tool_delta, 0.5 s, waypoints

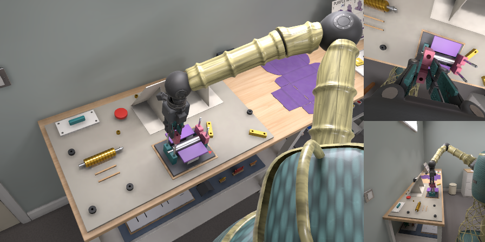R 53 878 663, 0 100 0, 86 0 52, 20. Base. Camera 1097, 8 78 62, 100 -10 0

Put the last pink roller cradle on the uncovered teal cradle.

R500500512500500500489 B500500500
